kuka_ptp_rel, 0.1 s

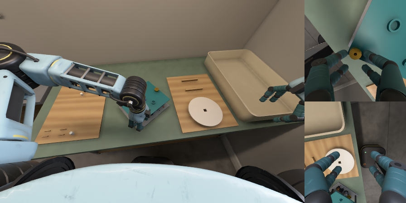R joints 131 102 -105 124 -82 116 24, 315 -422 1038, 0 -1 -100, -100 -1 0, 63, tips 19 -40 131, 19 40 131, -19 40 131, -19 -40 131. L joints 99 33 -104 131 -90 78 77, 305 64 899, 0 1 -100, 94 -35 0, 31, tips 18 23 131, 19 -24 131, -19 -23 131, -19 23 131. Torso joints 661. Base. Camera 123 1 1348, 55 3 -84, 4 -100 0

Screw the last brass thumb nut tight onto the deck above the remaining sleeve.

R: PTP_REL {A1 -0.03, A2 0.06, A3 -0.03, A4 0.04, A5 -0.05, A6 -0.05, A7 -0.02}
R: GRIP(64.2)
L: PTP_REL {A1 -0.22, A2 0.20, A3 0.04, A4 -0.69, A5 -0.02, A6 0.09, A7 11.86}
L: GRIP(30.6)
